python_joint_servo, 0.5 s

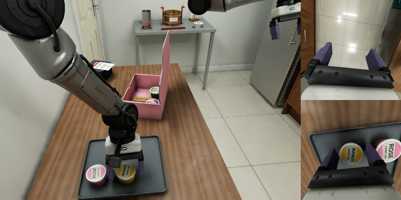R joints -20 52 -60 85 -14 -44 141, 64 -432 889, 17 -28 -95, -85 -53 0, 75. L joints 1 11 -4 108 27 -86 126, 451 219 1140, 33 -30 -89, -86 -49 -15, 94. Torso joints 733. Base. Camera 284 -740 1401, -34 74 -58, 92 40 -1
right.servo_j([-0.343, 0.900, -1.047, 1.485, -0.249, -0.774, 2.461])
right.gripper.move(0.075)
left.servo_j([0.015, 0.193, -0.061, 1.887, 0.468, -1.498, 2.208])
left.gripper.move(0.094)
torso.move(0.733)
base.move(0.000, 0.000, 0.000)

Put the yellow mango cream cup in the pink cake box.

right.servo_j([-0.346, 0.900, -1.046, 1.487, -0.252, -0.777, 2.464])
right.gripper.move(0.057)
